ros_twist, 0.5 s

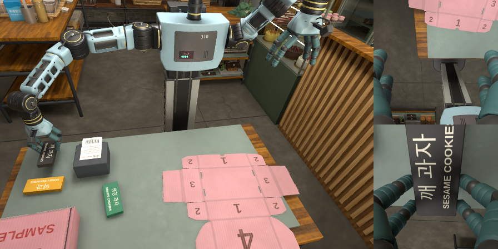R 370 -651 65, 2 6 -100, 0 -100 -6, 48, tips 19 -32 131, 19 33 131, -19 33 131, -19 -31 131. L 527 184 492, 0 0 -100, 0 -100 0, 112, tips 19 66 131, 19 -66 131, -19 -66 131, -19 66 131. Base. Camera 1073 -290 776, -71 21 -67, 22 97 7

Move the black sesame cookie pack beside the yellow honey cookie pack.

right_twist: {linear: {x: 0.000, y: 0.001, z: -0.048}, angular: {x: 0.00, y: 0.00, z: 0.00}}
right_gripper: {position: 0.033}
right_thumb: {thumb_x: 0.000, thumb_y: 0.000, thumb_z: 0.000}
right_index: {index_x: 0.000, index_y: 0.000, index_z: 0.000}
right_middle: {middle_x: 0.000, middle_y: 0.000, middle_z: 0.000}
right_ring: {ring_x: 0.000, ring_y: 0.000, ring_z: 0.000}
left_twist: {linear: {x: 0.000, y: 0.000, z: 0.000}, angular: {x: 0.00, y: 0.00, z: 0.00}}
left_gripper: {position: 0.112}
left_thumb: {thumb_x: 0.000, thumb_y: 0.000, thumb_z: 0.000}
left_index: {index_x: 0.000, index_y: 0.000, index_z: 0.000}
left_middle: {middle_x: 0.000, middle_y: 0.000, middle_z: 0.000}
left_ring: {ring_x: 0.000, ring_y: 0.000, ring_z: 0.000}
cmd_vel: {linear: {x: 0.000, y: 0.000}, angular: {z: 0.000}}
